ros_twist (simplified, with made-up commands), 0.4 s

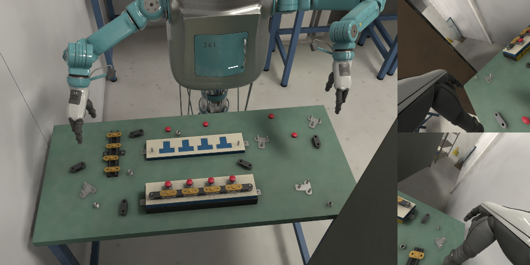R 484 -463 284, -2 0 -100, 95 -32 -2, 62, tips 15 -7 124, 16 96 125, 6 43 75. L 415 340 250, 0 0 -100, -100 0 0, 62, tips 15 7 124, 16 -96 125, 6 -43 75. Base. Camera 1254 -188 1170, -63 6 -78, 10 100 -1

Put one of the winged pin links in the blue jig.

right_twist: {linear: {x: 0.032, y: -0.030, z: -0.126}, angular: {x: 0.01, y: 0.00, z: -0.49}}
right_gripper: {position: 0.037}
right_thumb: {thumb_x: 0.001, thumb_y: 0.034, thumb_z: 0.001}
right_index: {index_x: 0.000, index_y: -0.020, index_z: 0.001}
right_middle: {middle_x: 0.000, middle_y: 0.000, middle_z: 0.000}
left_twist: {linear: {x: -0.069, y: 0.010, z: -0.119}, angular: {x: 0.00, y: 0.00, z: -0.08}}
left_gripper: {position: 0.037}
left_thumb: {thumb_x: 0.001, thumb_y: -0.034, thumb_z: 0.001}
left_index: {index_x: 0.000, index_y: 0.020, index_z: 0.001}
left_middle: {middle_x: 0.000, middle_y: 0.000, middle_z: 0.000}
cmd_vel: {linear: {x: 0.000, y: 0.000}, angular: {z: 0.000}}
